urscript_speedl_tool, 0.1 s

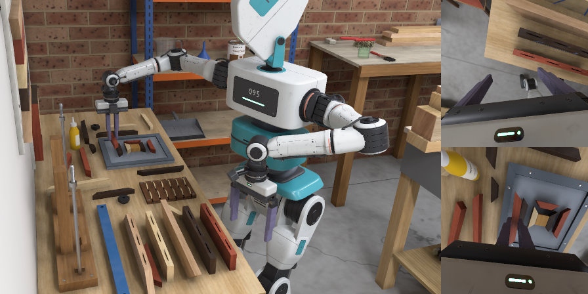R -418 867 1935, 0 100 0, 92 0 40, 19. L 137 819 1222, 0 100 0, -70 0 72, 128. Base. Camera 957, 2 42 91, 100 -6 0

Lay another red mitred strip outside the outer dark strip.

speedl(in_tool([0.021, 0.001, 0.003, 0.01, 0.02, 0.13]), a=5) # right
rq_move(255) # right
speedl(in_tool([0.000, 0.000, 0.000, 0.00, 0.00, 0.00]), a=5) # left
rq_move(0) # left
set_base([0.000, 0.000, 0.00])
